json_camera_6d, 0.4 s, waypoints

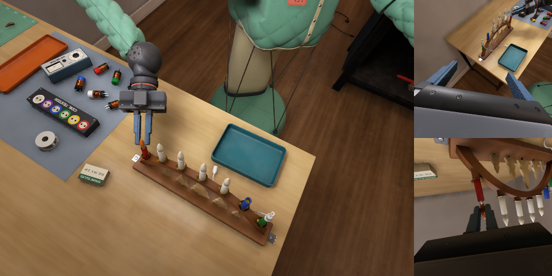R -159 5 602, 0 99 -11, 100 1 7, 12. L 415 21 417, -79 46 40, -5 -70 72, 110. Camera 680, 7 -49 -87
{"right": {"position": [-0.159, 0.005, 0.602], "rotation": [-0.069, 0.111, 0.991, 0.998, 0.009, 0.069], "gripper": 0.012}, "left": {"position": [0.415, 0.021, 0.417], "rotation": [-0.609, -0.546, -0.576, -0.051, -0.697, 0.715], "gripper": 0.110}}

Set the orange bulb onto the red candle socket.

{"right": {"position": [-0.160, 0.008, 0.606], "rotation": [-0.069, 0.110, 0.992, 0.998, 0.009, 0.068], "gripper": 0.009}, "left": {"position": [0.415, 0.021, 0.417], "rotation": [-0.609, -0.546, -0.576, -0.050, -0.698, 0.715], "gripper": 0.110}}
